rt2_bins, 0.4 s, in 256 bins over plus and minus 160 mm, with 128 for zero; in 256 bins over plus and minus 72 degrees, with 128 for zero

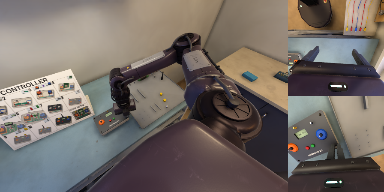R 408 -218 48, 0 1 -100, -48 -88 -1, 8. L 338 279 232, 0 0 -100, 24 97 0, 110. Base. Head -46 52. Camera 108 -54 650, 43 -45 -78, -72 -70 0

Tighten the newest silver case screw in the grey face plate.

0 128 128 128 128 129 38 255 128 128 128 128 128 128 0 128 128 128 128 128
